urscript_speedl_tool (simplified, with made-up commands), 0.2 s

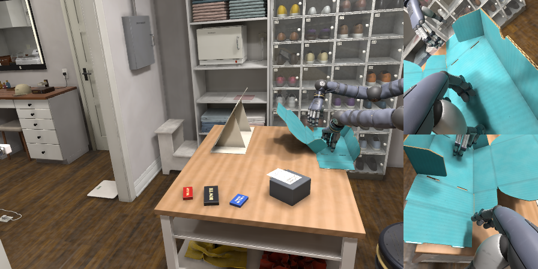R 678 636 1765, 11 99 2, -61 8 -79, 96, tips 15 -12 123, 21 106 124, 4 106 125, -13 107 122, -28 105 102. L 624 665 1437, -10 99 3, -17 1 -98, 49, tips 15 -15 124, 24 -80 125, 7 -77 125, -10 -41 62, -22 -40 55. Base. Camera 1523, -3 36 93, 100 7 0

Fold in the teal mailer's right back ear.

right: speedl(in_tool([-0.154, 0.081, 0.003, 0.03, 0.18, 0.62]), a=5)
right: rq_move(0)
right: set_thumb([0.000, 0.000, 0.000])
right: set_index([0.000, 0.000, 0.000])
right: set_middle([0.000, 0.000, 0.000])
right: set_ring([0.000, 0.000, 0.000])
right: set_little([0.000, 0.000, 0.000])
left: speedl(in_tool([0.000, 0.000, 0.000, 0.00, 0.00, 0.00]), a=5)
left: rq_move(165)
left: set_thumb([0.000, 0.000, 0.000])
left: set_index([0.000, 0.000, 0.000])
left: set_middle([0.000, 0.005, 0.000])
left: set_ring([0.005, 0.000, -0.003])
left: set_little([0.000, 0.000, 0.000])
set_base([0.000, 0.000, 0.00])
